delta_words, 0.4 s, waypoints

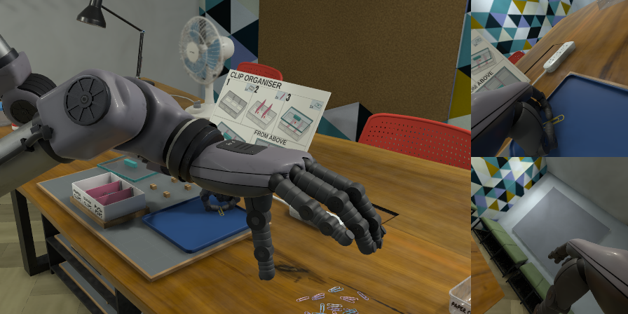R 77 253 400, 45 82 -34, 77 -55 -31, 96, tips 15 -12 123, 26 105 124, 5 106 125, -16 106 122, -40 102 103. L -35 576 1091, 0 100 0, -92 0 -40, 0, tips 16 -35 108, 21 -54 109, 5 -44 73, -11 -40 64, -27 -38 58. Base. Camera 589, 0 37 93, 100 0 0

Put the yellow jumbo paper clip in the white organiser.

R right 0 L up 7t501493498i500505497m500500496r500500496l500500497 B500500500
